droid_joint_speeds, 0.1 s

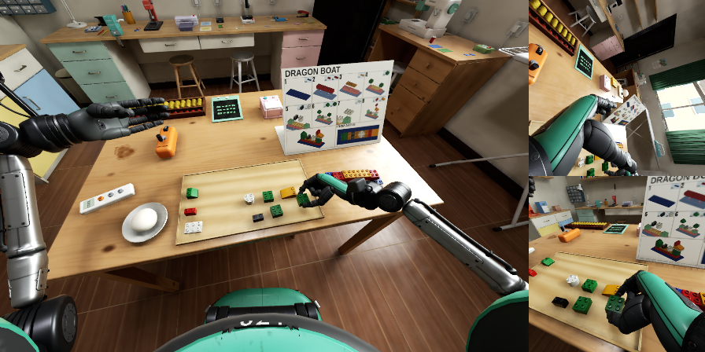R joints -4 52 -12 124 65 -43 29, 405 -132 51, -11 62 -77, 98 18 1, 12, tips 15 28 124, 15 68 125, 6 44 68, -9 40 60, -21 40 55. L joints 17 27 21 107 97 -76 60, 497 240 300, 0 -99 13, -93 5 37, 96, tips 15 12 123, 21 -106 124, 4 -106 125, -13 -107 122, -28 -104 102. Torso joints 229. Base. Head -2 44. Camera 141 -2 512, 61 -2 -79, -3 -100 0

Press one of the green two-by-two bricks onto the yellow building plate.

[0.15, 0.16, 0.25, -0.44, 0.61, -0.03, -0.38, 1.00, 0.000, 0.000, 0.000, 0.000, 0.000, 0.000, 0.000, 0.000, 0.000, 0.000, 0.000, 0.000, 0.000, 0.000, 0.000, 0.00, 0.00, 0.01, 0.00, 0.00, 0.00, 0.00, 0.00, 0.000, 0.000, 0.000, 0.000, 0.000, 0.000, 0.000, 0.000, 0.000, 0.000, 0.000, 0.000, 0.000, 0.000, 0.000, 0.000, 0.000, 0.000, 0.00, 0.00, 0.00]
